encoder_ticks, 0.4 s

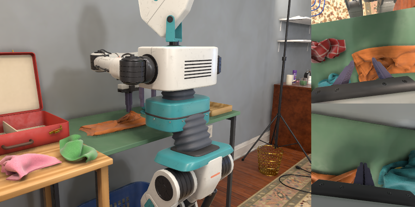R joints 89 19 -96 63 -88 84 43, 579 -132 36, 0 0 -100, 1 -100 0, 3. L joints 93 -5 -87 85 -87 93 -89, 372 -110 112, 0 -1 -100, -1 100 -1, 70. Torso joints 312. Base. Camera -755 853 421, 73 -66 -20, -67 -74 0
3055,2264,959,2761,1041,3003,2537,3,3108,1986,1059,3018,1055,3102,1040,70,312,0,0,2048

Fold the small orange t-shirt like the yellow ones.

3055,2263,959,2761,1041,3003,2537,1,3109,1976,1056,2998,1054,3099,1139,62,312,0,0,2048
